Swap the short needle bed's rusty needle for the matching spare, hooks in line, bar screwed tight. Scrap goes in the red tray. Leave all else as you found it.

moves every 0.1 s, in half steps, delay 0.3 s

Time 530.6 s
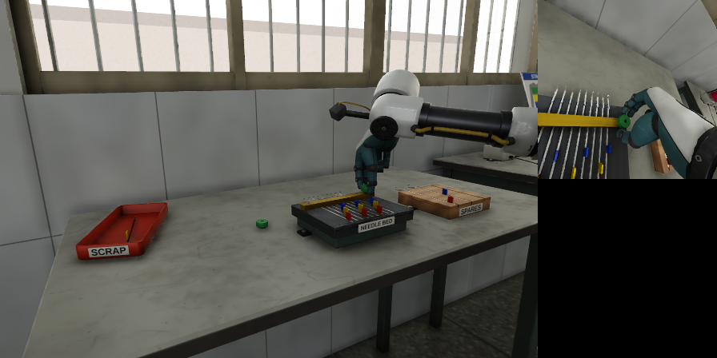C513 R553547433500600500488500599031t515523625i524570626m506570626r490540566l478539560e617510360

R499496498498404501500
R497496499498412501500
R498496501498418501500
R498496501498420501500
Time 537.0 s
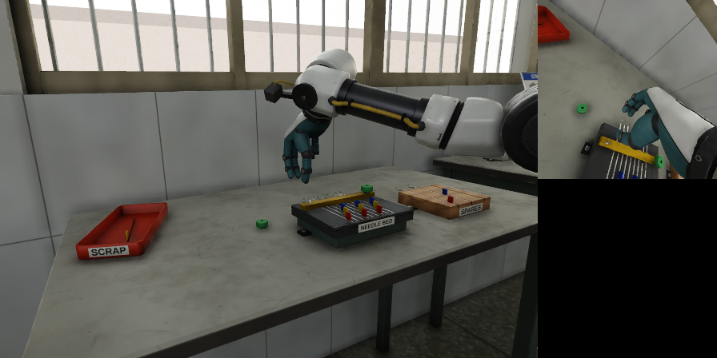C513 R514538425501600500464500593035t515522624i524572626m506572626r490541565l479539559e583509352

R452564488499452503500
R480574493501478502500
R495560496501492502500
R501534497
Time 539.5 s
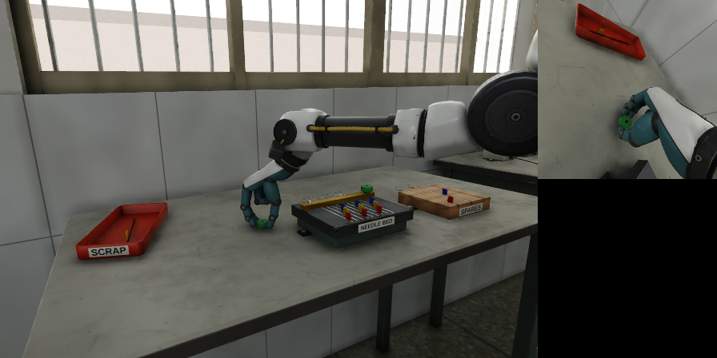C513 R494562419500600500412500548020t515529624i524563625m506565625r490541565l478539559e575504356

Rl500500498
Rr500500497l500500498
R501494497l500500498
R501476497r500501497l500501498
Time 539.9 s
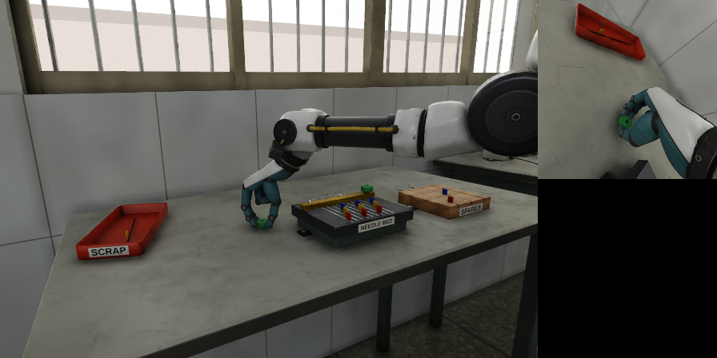C513 R494562419500600500412500548018t515530624i523562625m506564625r490541562l479539556e575504356

R501454497
R502420499500498500500
R508402498500488500500r500501498l500501499
R523412496500458500500t501511498
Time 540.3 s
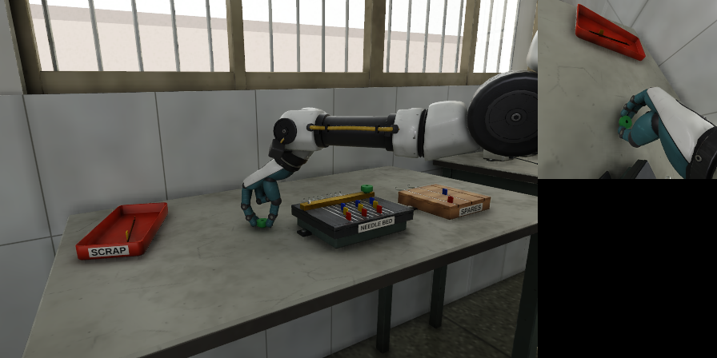C513 R494561419500600500412500548019t515530624i523562625m507564625r490541559l479540553e575505356

R542442493500428500500t501513496i499495498m499492497r499501499l500501499
R551470492500408500500t501515496i499494498r499501499
R552486491500402500500t501516495i499493498m499491497
R551496490498402501500
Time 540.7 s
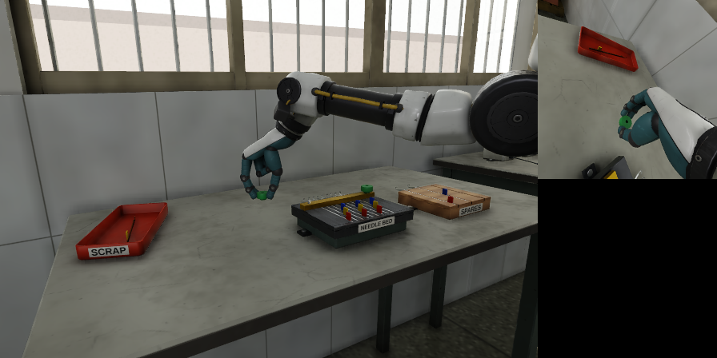C513 R495544419500600500407500537019t515529624i523562625m507564625r490542556l478541552e578505359

R551498490497402499500
R550498491498402501500
R550498491498404501500
R547502490498412501500
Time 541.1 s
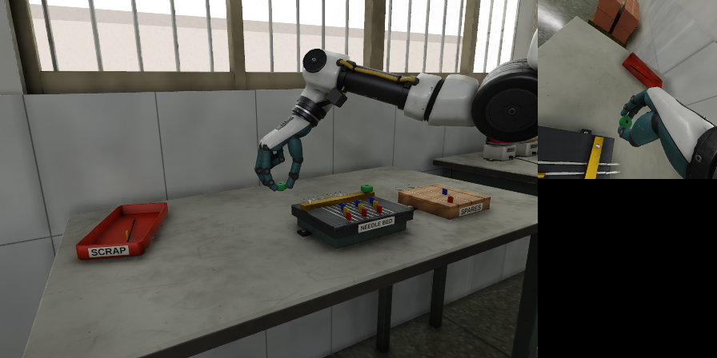C513 R506541418500600501404500473018t515530624i523562625m506564625r490543556l478542551e585501372

R541504491500424500500
R527510494499450498500
R513514495499476498500
R506512494t500509498i500496499m500494498
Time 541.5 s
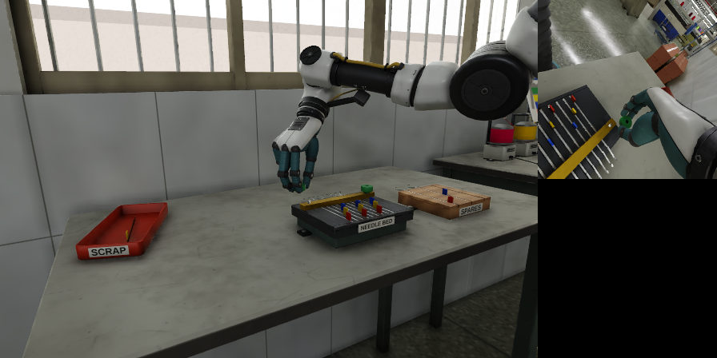C513 R515541416499600500440500420018t515530624i523562625m506564625r490543556l478542551e581493380

R503504496500498500500
hold
Rt500510497
hold
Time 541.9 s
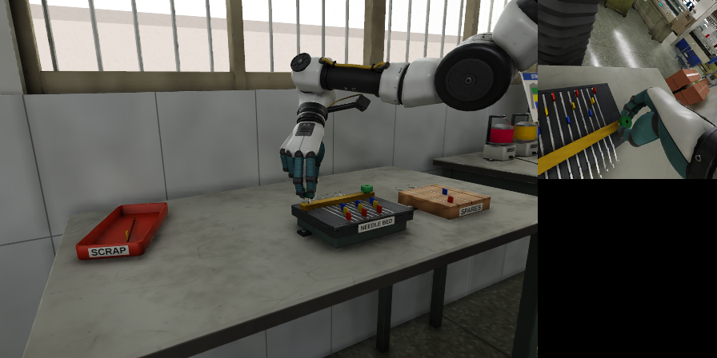C513 R519544416500600500460500408018t515530624i523562625m506564626r490543556l478542551e577491380

hold
R501498497
R501502497
R501504497
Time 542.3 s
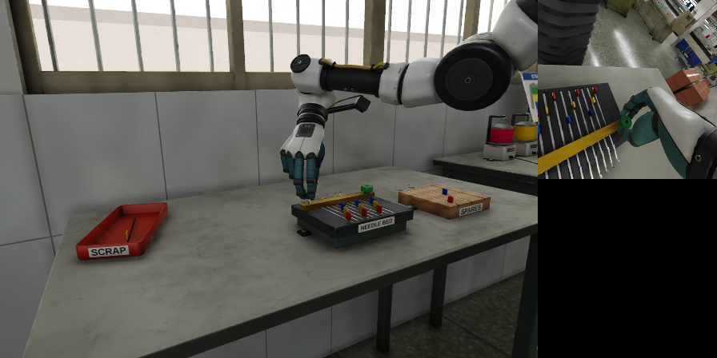C513 R519545416500600500460499408018t515530624i524562625m506564626r490543556l478542551e576491380

R501504497
R501504497
R501504497
hold
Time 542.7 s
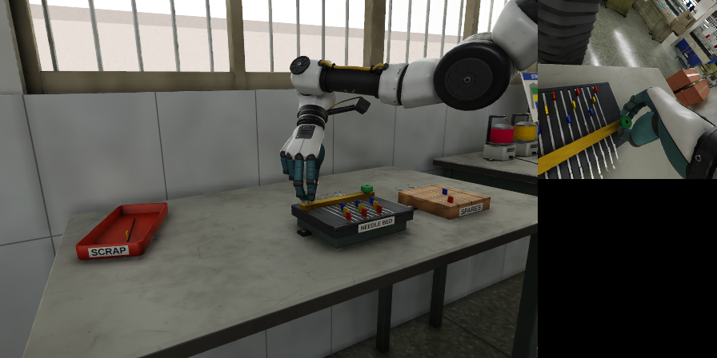C513 R519546416500600499460499408018t515530624i524562625m506564626r490543556l478542551e576491380

hold
Rt500512497i499495498m500493497
Rt500514496i499494498m500492497
Rt500515496
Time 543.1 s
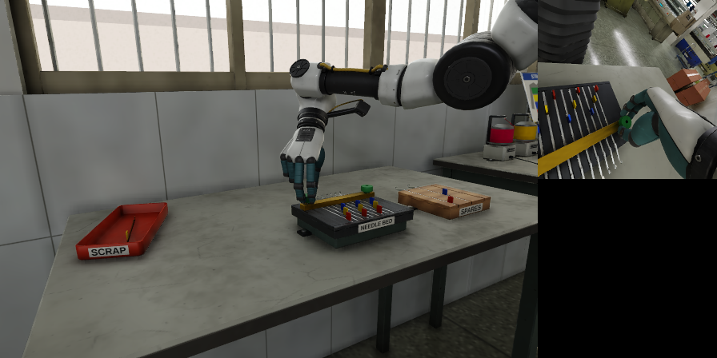C513 R519547416500600499460499408019t515529624i524562625m506564626r490543556l478542551e576490380

hold
Ri498494498
R499496498502506499500t500517495i498493498m500491496
R498496497502514499500t500518494i498492498m500490496
R497496499502534499500
R497496499501558502500
R499496498501582502500
R499496498501600502500
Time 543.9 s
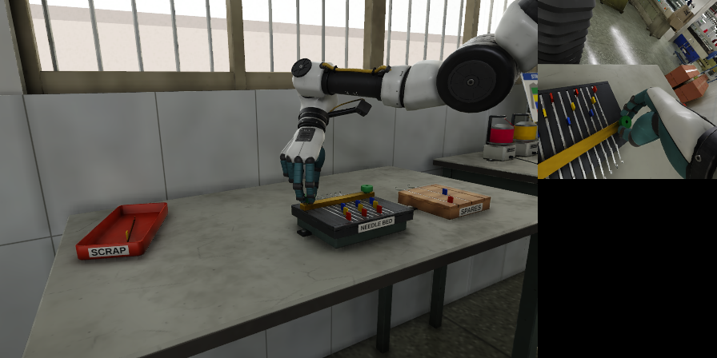C513 R519547415500600500456500410018t515530624i523562625m506564625r490543556l478542551e577491380

R499498498500612500500
R500498500501614502500
R500498500501614502500
R500496500501614502500
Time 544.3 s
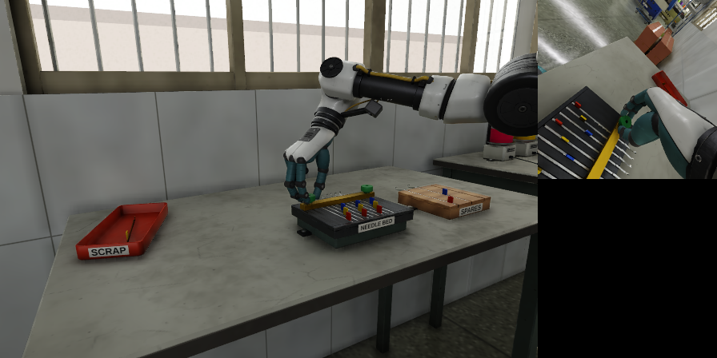C513 R519547415501600500413501452018t515530624i523562625m506564625r490543556l478542551e593500377

R500498500502612499500
R500498500502614499500t500516495m500491496
R503496501502614499500t499512496i499494498m500493497
R503496501502618499500t499511497
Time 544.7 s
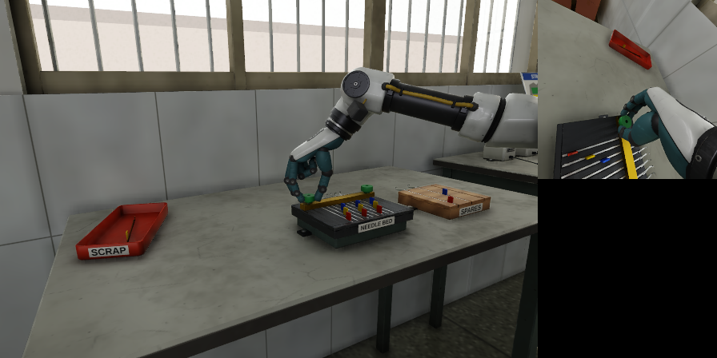C513 R518547415500600499404500528018t515530624i523562625m506564625r490543556l478542551e604509364

R503498501501620497500t500512497m499492497
R504498500501620497500t500514496i499493498m499491497
R504496500501618497500t500513496i499494498m499492497
R504496500501620497500t500515496i499493498m500491497
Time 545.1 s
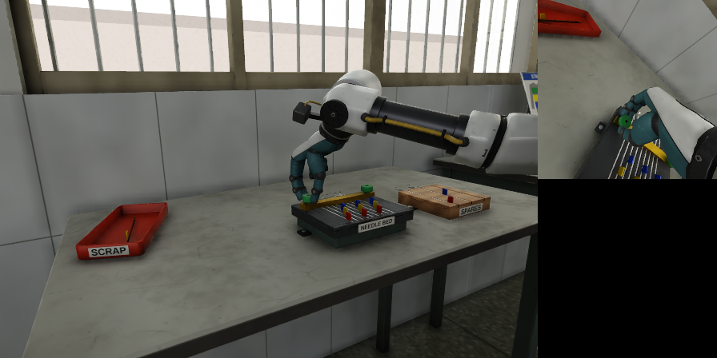C513 R518547415499600499445500583018t515530624i524562625m507565625r490543556l478542551e594513346

R505496497501616497500t500517495i498492497m500490496
R505496497501604497500t500518494
R505496497499586498500t500512496i499494498m499493497
R506496494499560498500t500504499i500498499m500498499
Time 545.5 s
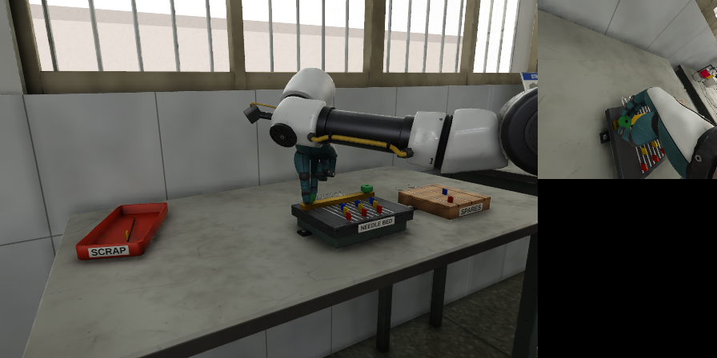C513 R518547416499600500534500594018t515530624i524562625m507564625r490543556l478542551e576509343

R506496494499534498500t500499500i500501500m500501500
R504496495500506500500t500497500i500504500m500504500
R504496495498482501500t499495500i500505500m500505500
R503498496498454501500
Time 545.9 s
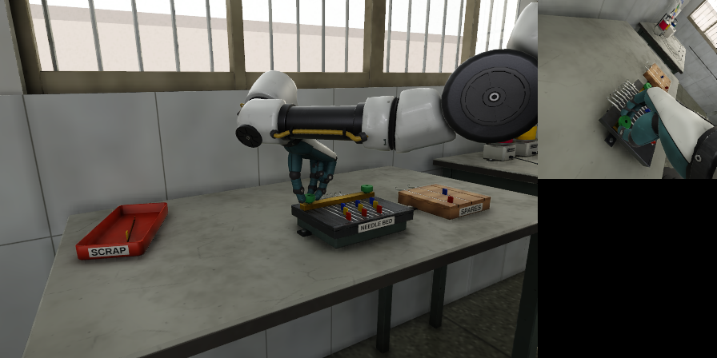C513 R518547416500600501575500566019t515529624i524562625m506565625r490543556l478542551e563500349

R502498499500428500500t499498500i500503500m500502500r500500501l500500501
R500498500500404500500r500499504l501498503
R502498499500390500500r501497505l501497504
R502496499500382500500r500498506l501498505
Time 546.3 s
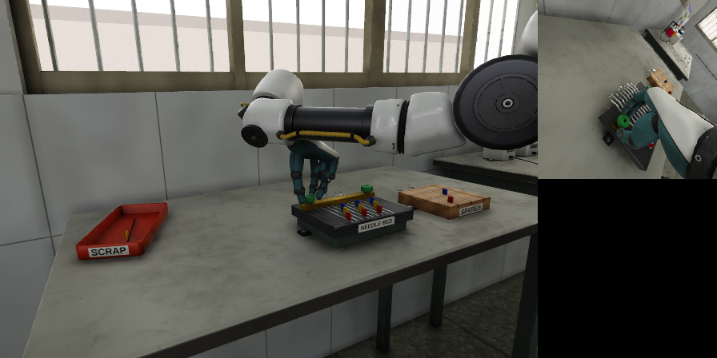C513 R518547415500600500564500577029t515524624i524568625m507570625r490543556l478542551e565502347

R502496499500380500500i500501500r500500504
R499496498501380502500r500500504l500500503
R501496497501380502500r500500502
R499496498501382502500r500500502l500500502
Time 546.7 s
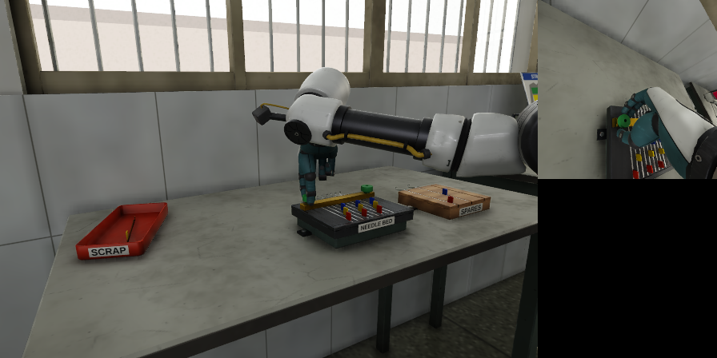C513 R519547415501600499493501600030t515524624i524569625m507570625r490540562l479539556e581511342

R499496498500384500500r500500502
R499496498498386501500
R499496498498384501500
R499496498498386501500
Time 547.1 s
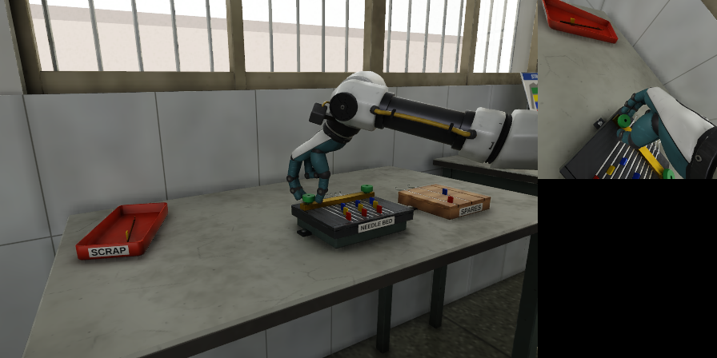C513 R519547416501600501422500562031t515524624i524570625m507570625r490540565l478539559e597513350

R499496498498386501500
R499494498496386500500
R499494498497386499500
R499492498497396499500
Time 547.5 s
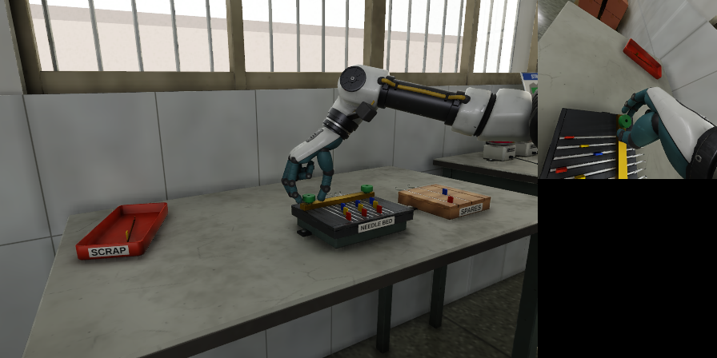C513 R519547416501600502401501488031t515524624i524570625m507570625r490540566l478539559e603507368

R501494497498408501500t500502500i500499500m500497500
R501494497498430501500t500510500i500490500m500495500
R503494496498454501500t500504500m500495500
R502494495499484498500t500504500i500496500m500495500
